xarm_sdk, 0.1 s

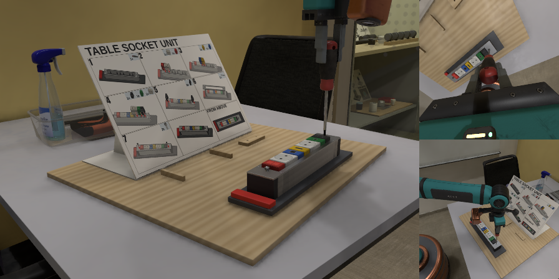R 761 -106 241, 0 0 -100, 10 -100 0, 31. Camera 61 414 335, 90 -32 -30, -35 -94 -3
arm.set_servo_cartesian([761.1, -105.9, 240.6, 179.9, -0.1, 5.5])
arm.set_gripper_position(240)

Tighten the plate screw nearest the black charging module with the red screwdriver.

arm.set_servo_cartesian([762.1, -106.4, 246.5, 179.9, 0.0, 15.4])
arm.set_gripper_position(4)
